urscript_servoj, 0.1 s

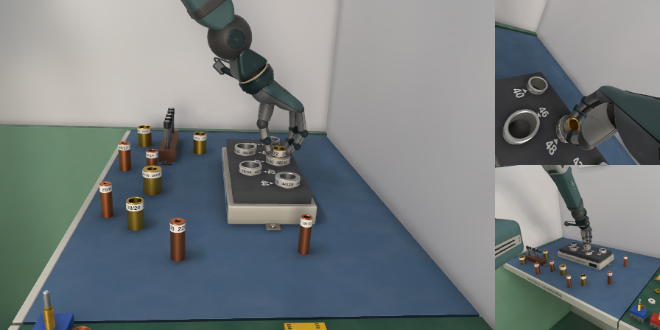R joints 8 71 73 0 0, 742 -83 87, 0 0 -100, 99 -14 0, 23, tips 15 27 124, 24 64 125, 6 64 126. Torso joints 797. Camera 284 -807 356, 45 83 -34, 89 -46 5
servoj([0.1435, 1.2309, 1.2725, -0.0058, -0.0031])
rq_move(195)
set_thumb([0.015, 0.027, 0.124])
set_index([0.024, 0.064, 0.125])
set_middle([0.006, 0.064, 0.126])
set_torso([0.797])

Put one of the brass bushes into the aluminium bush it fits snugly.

servoj([0.1432, 1.2374, 1.2683, -0.0087, -0.0026])
rq_move(231)
